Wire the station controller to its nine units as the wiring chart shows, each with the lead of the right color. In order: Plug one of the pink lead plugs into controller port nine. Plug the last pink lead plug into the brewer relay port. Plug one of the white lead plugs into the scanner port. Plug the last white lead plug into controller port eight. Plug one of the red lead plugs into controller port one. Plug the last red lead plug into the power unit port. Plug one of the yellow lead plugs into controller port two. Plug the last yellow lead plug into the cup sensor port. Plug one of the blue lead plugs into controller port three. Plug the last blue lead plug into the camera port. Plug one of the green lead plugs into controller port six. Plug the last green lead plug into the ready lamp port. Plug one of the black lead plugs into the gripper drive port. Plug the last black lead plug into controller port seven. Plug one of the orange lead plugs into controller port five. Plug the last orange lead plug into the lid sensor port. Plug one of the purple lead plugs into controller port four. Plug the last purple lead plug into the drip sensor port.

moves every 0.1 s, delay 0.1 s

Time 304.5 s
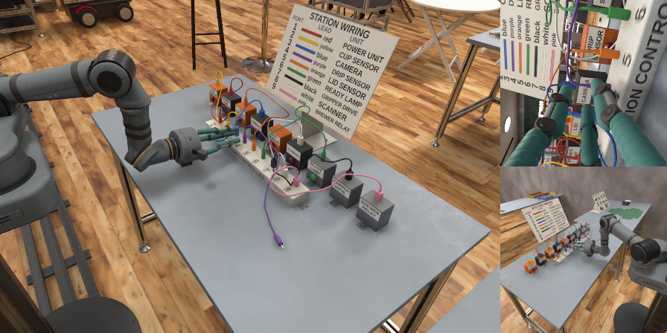C539 R484652479581515557538560430035e419579434

R506485466484483507500e499450454
R510493465482481509500
R510496465480481509500
R511499466480482509500
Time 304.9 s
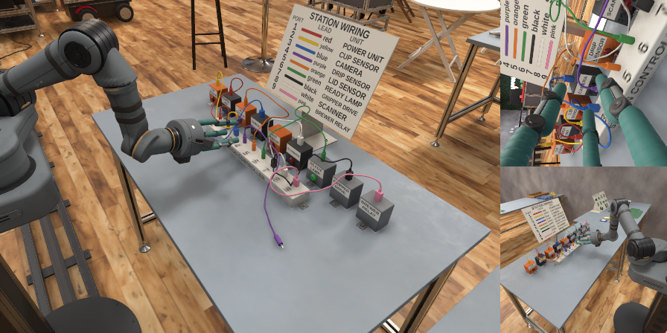C539 R486646465563538568549548427045e420561419

R513500465480482508500
R513501463480482508500
R513501461479483508500
R514501461479484508500
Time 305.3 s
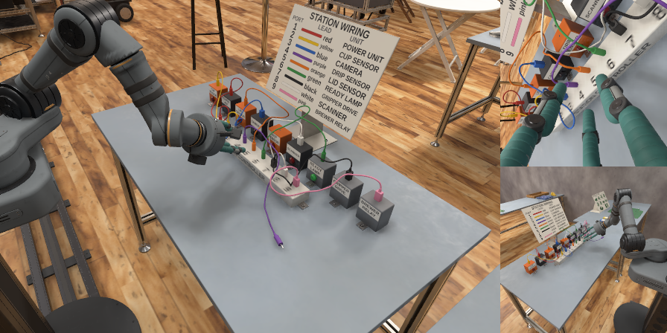C539 R491646451538565566563533430045e428552414

R516502459478484508500
R516503457478485507500
R517505453477486506500
R518506451477487505500
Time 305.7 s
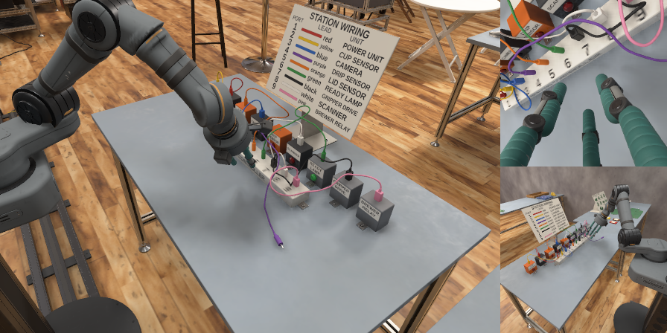C539 R497646433516587547576520438045e439551411

R520507448476488504500
R522508445475490503500
R521509446476491501500
R519508450478492500500
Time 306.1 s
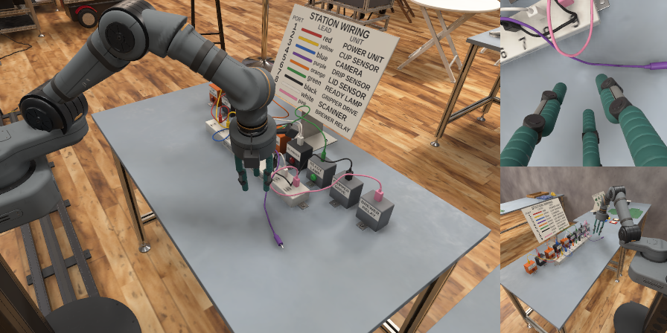C539 R506649410505599515584504447045e449556408

R516507458481493500500
R513505469485494500500
R508504481490496500500
R503502492
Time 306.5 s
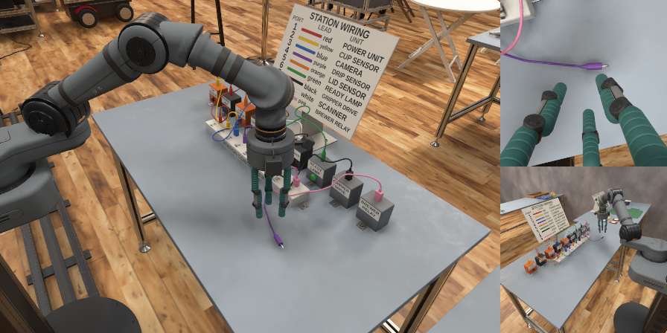C539 R512652394504600492589493454045e454560408

hold
hold
hold
hold
hold
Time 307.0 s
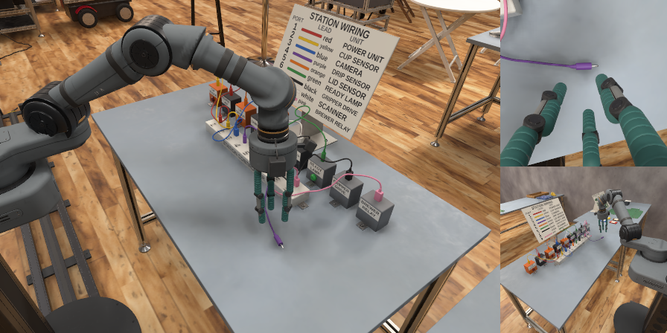C539 R513652392504599489589491456045e454561408

R499501500
hold
hold
hold
R504511503500500500495
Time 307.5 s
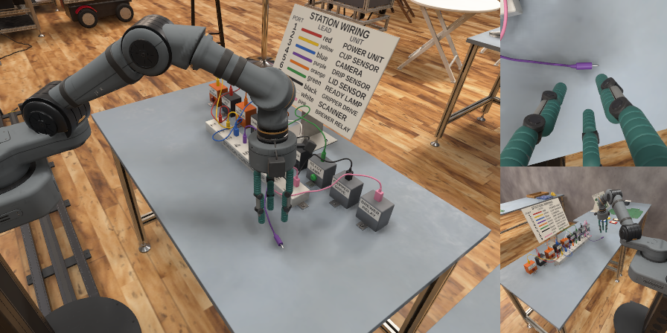C539 R513652392504599489589491456045e454561408

R508523506500499500500
R511531507
R511531505500499500500
R508528503
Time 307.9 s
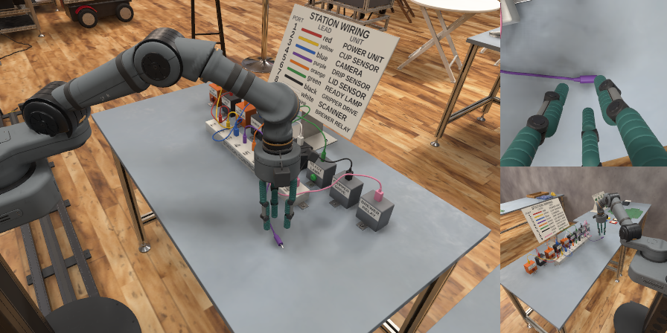C539 R517664395503599489590492457040e460569409

R505524501500499499500
R502518500
R501513499500500499495
R500507499
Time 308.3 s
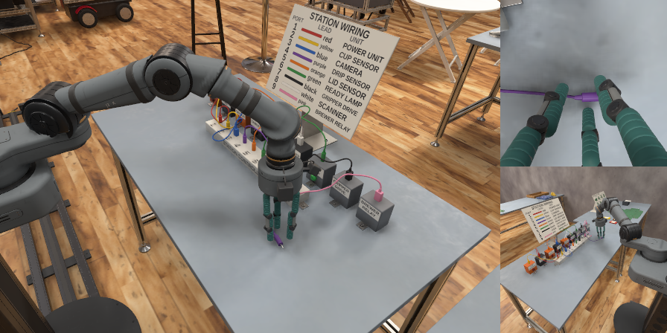C539 R518672395504599489590492458040e462574409

hold
hold
hold
R499502500
R498503499500500500465
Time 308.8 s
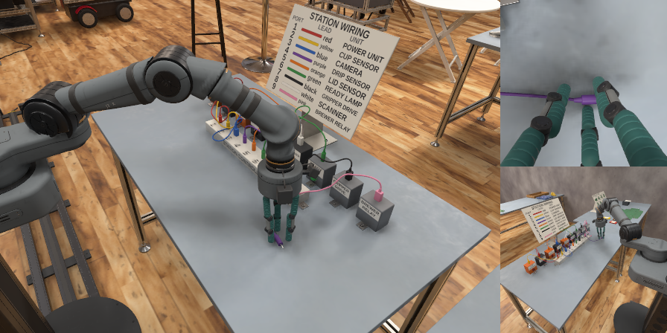C539 R518673394505599489590491457035e462575409

hold
hold
hold
hold
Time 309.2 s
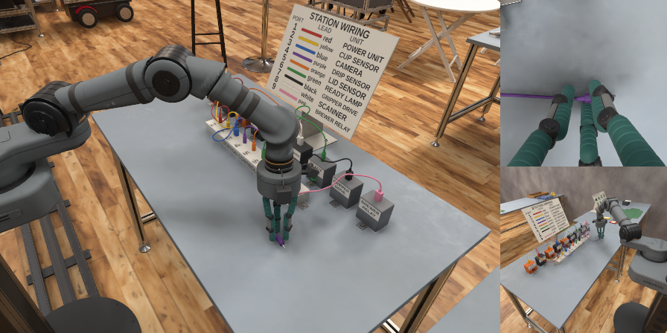C539 R518673395505599489590491457019e462575409

hold
hold
R500501500
hold
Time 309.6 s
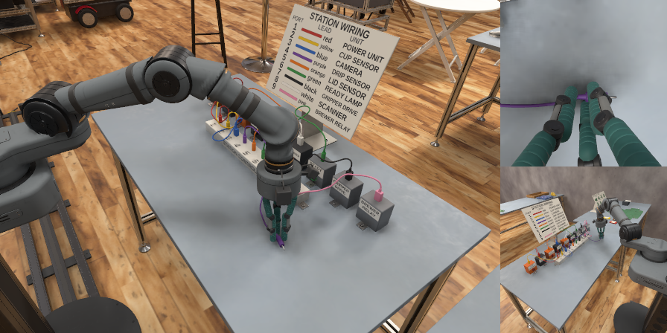C539 R517673394504599489590491457016e462575409

hold
hold
hold
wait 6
R495490497
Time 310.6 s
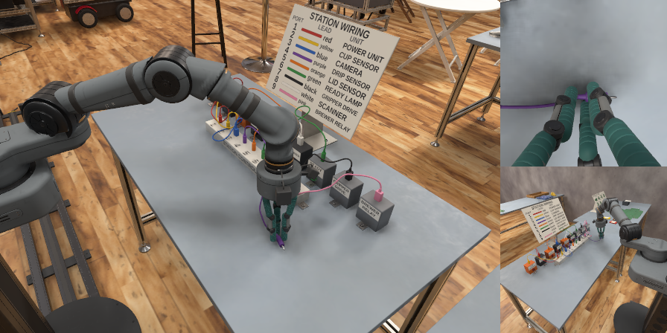C539 R517673394504599489590491457016e462575409

R490478496502501500500e488483498
R485465500508505498500
R481459507514509496500
R482461515519512494500
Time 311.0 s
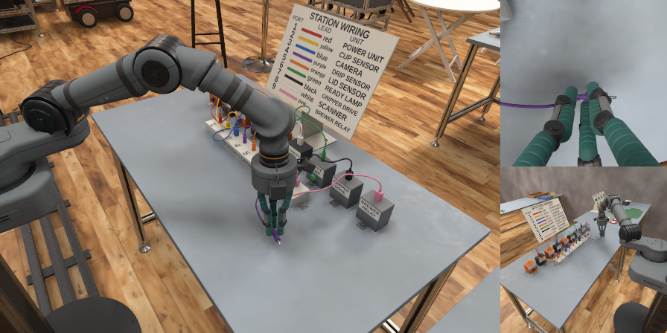C539 R514665394506600493589492454016e456568407

R484467521523514493500
R486473524524515493500
R488476524524515493500
R489477525525515493500
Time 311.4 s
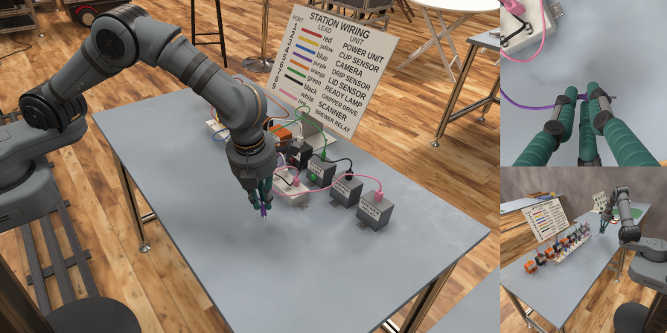C539 R506650401519596521577499436016e443554403

R490478526525515492500
R490479526525515492500
R489481527524515492500
R488482529524514493500
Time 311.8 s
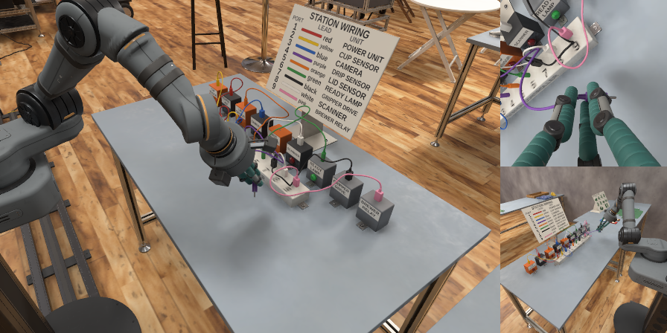C539 R502641412538580547562516423016e432549401

R487483530524514493500
R486485532524514492500
R484488535524515492500
R481492540524515492500e484514508
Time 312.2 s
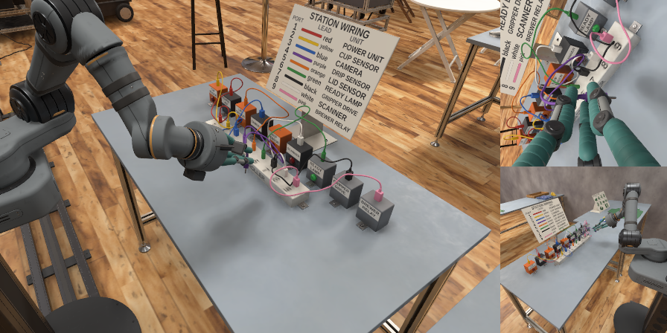C539 R496634425558555561548538421016e422549401

R480497545523514492500e488522513
R485502551522514493500e499529522
R494506555520513494500
R511511555514510495500
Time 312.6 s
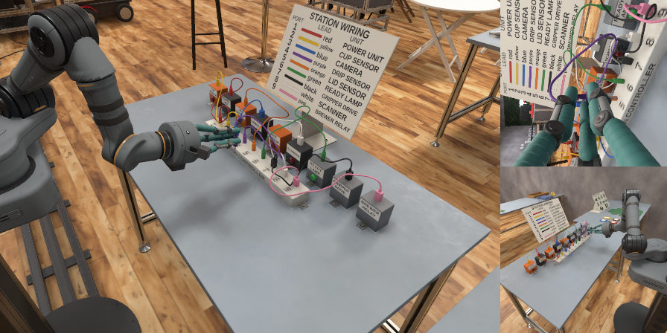C539 R489632445576525560537559428016e418557408

R527513552508506497500
R539513549
R544513545
R543513542
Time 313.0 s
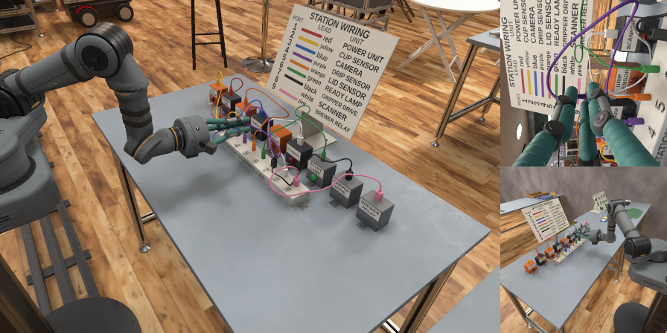C539 R498637467583512555533568434015e427570427

R541513540
R536511534
R531507527e509513520
R524503519
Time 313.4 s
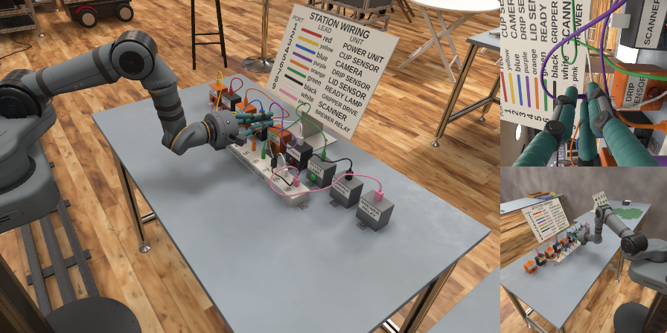C539 R517643485583513555533568434015e437579442

R518501513
R510501507
R504501504
hold
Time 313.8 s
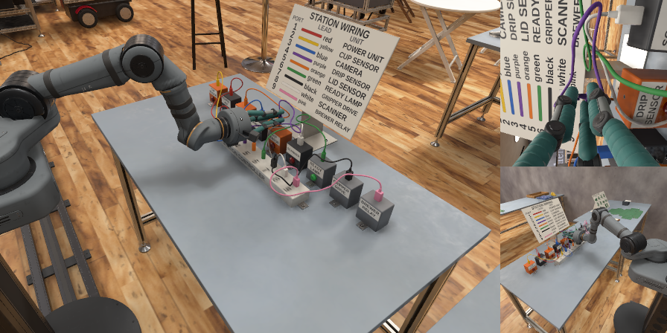C539 R523644490583513555533568434015e439581445

hold
hold
hold
R501500500
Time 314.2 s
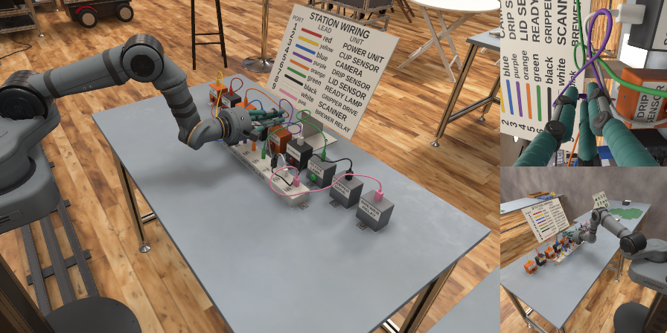C539 R524644490583513555533568434015e439581445

R501500500
hold
hold
hold
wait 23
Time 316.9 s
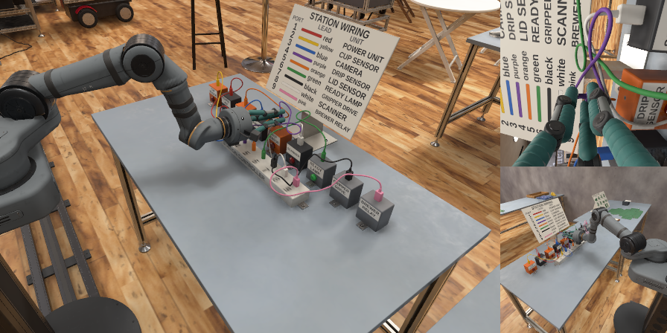C539 R524644490583513555533568434015e439581445

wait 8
R500501500497500498500
R499502500494499496500
R499502500492499496500
R499502500493499496500
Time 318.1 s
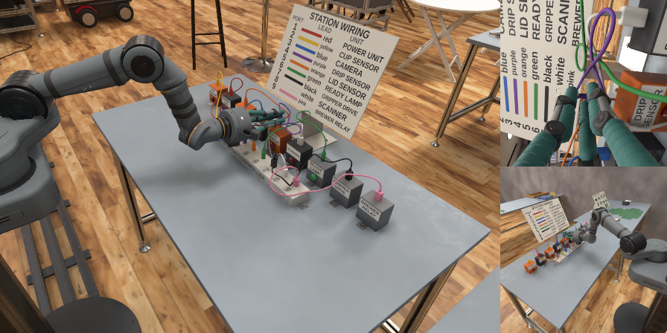C539 R524644490583514555536561430015e438581445

R499504500495499498500
R500506500
R501508500
R500510500
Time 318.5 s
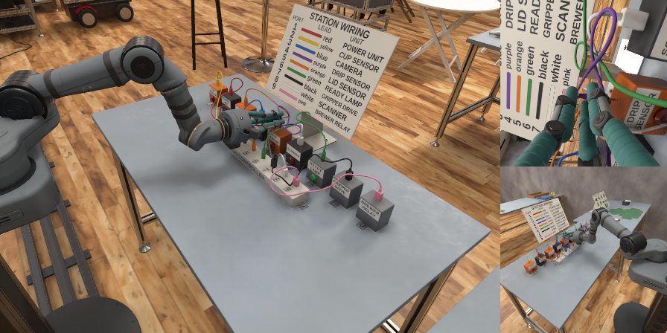C539 R523646490582515555538557427015e438582445

hold
R500505499
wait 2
R500508499
R500513499499501502500
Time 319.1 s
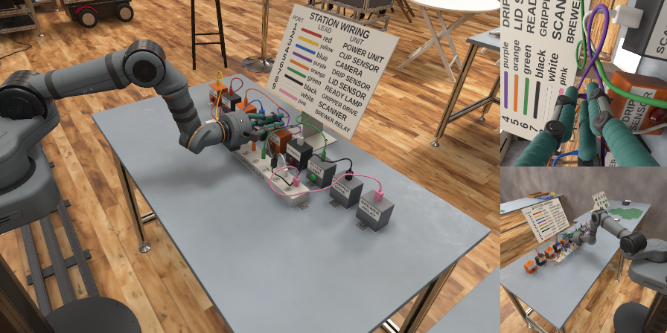C539 R523648490582514555539557428015e439584445

R501515500499501503500
R501517500499500504500
R500518500498500502500
R500514500497500500500
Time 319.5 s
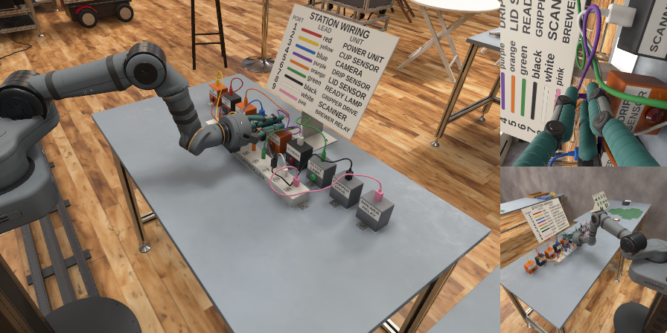C539 R524650490583514555538559428015e440587445

R500514500496500502500
R500513500496500504500
R500507500498500503500
R500502499500500502500
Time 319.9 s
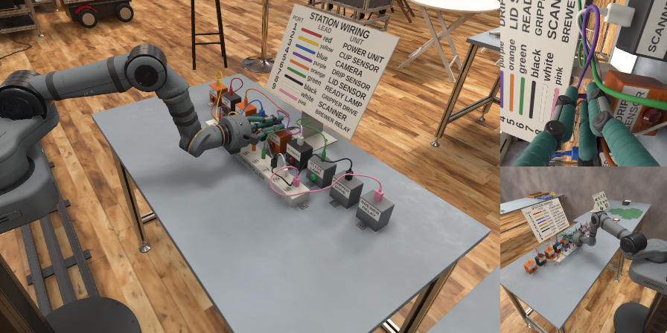C539 R523650490583514554538557427015e440587445

R500500499500500501500
hold
hold
R500500499500500500512
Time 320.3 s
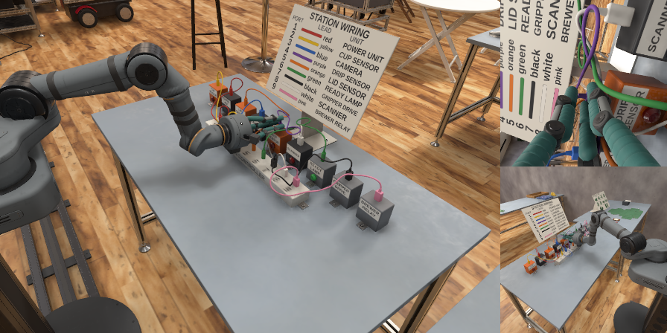C539 R523650490583514555538557428015e440586445

hold
hold
hold
hold
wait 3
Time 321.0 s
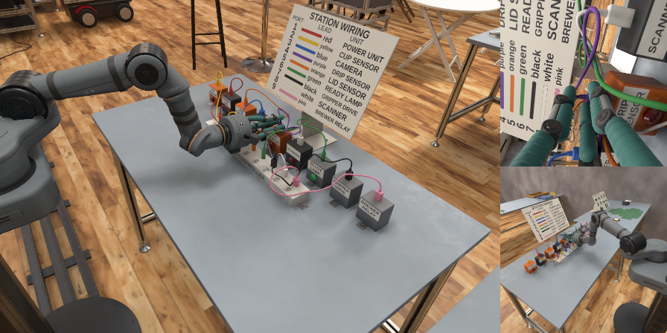C539 R523650490583514555538558428022e440586445

hold
hold
R495499497
R487497492
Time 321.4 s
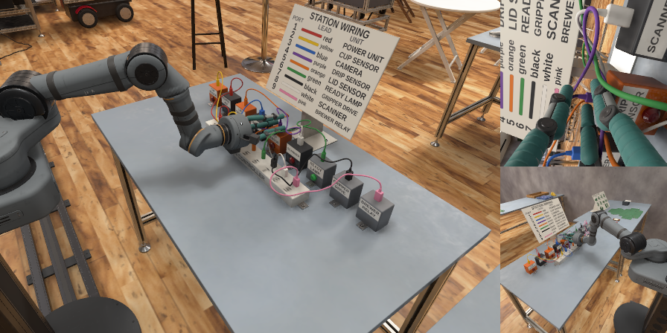C539 R523650489583514555538557428028e439586445

R479488487500500500533
R475476483
R470467485
R464464491
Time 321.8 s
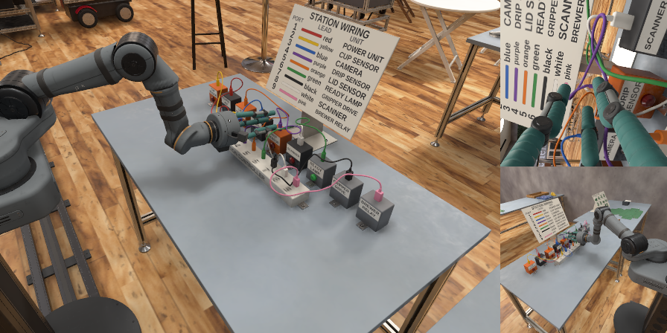C539 R514643484583514554538557427038e435579442

R458467498
R453474503e463471503
R451480506
R452482507
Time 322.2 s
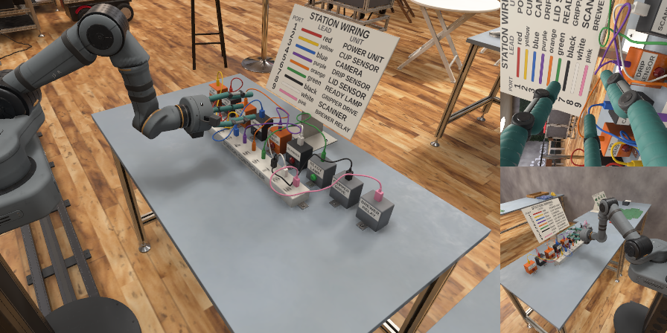C539 R492629483583515554538557427060e418562441

R457485506
R464487505
R472490504
R479493504e482493502
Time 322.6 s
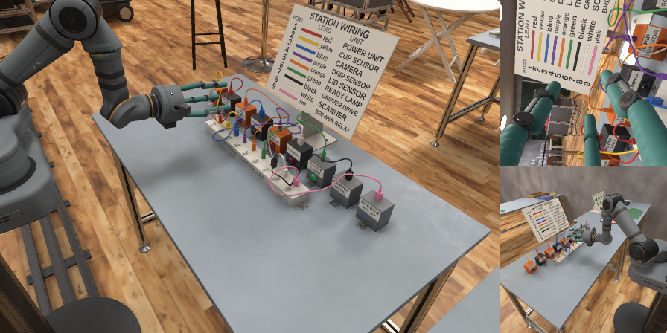C539 R476624485583514554538557427061e407555443

R487495503e485496501
hold
hold
hold
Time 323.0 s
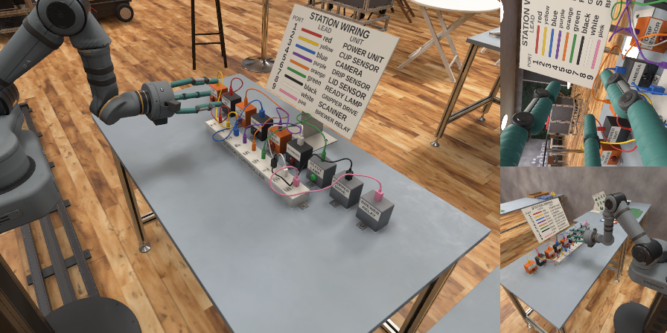C539 R472623486583514555538557427061e403554444

hold
R499500500
hold
hold
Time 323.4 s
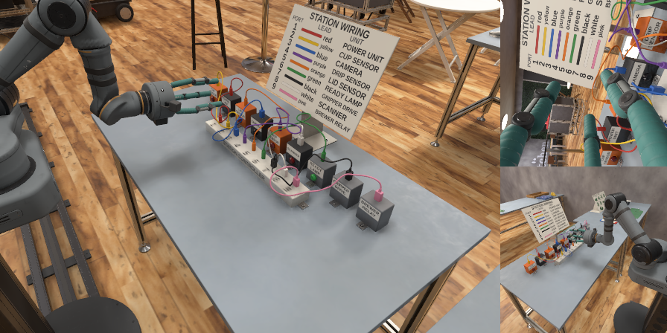C539 R472623486583514555538557428061e403554444

hold
hold
hold
hold
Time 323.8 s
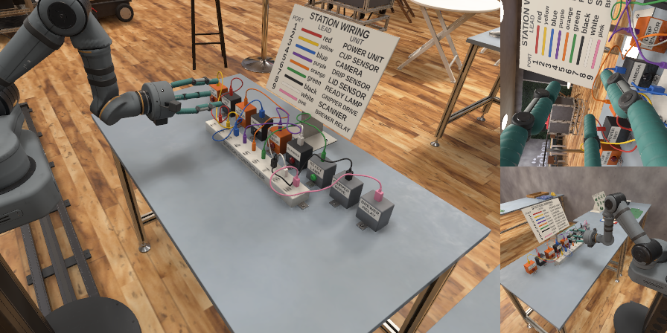C539 R472623486583514555538557428061e403554444

hold
hold
hold
hold
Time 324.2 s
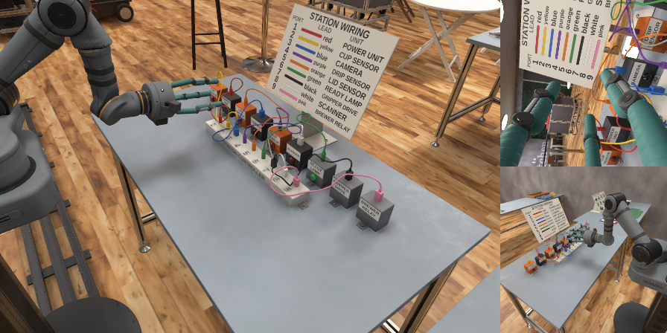C539 R472623486583514555538557428061e403554444

done
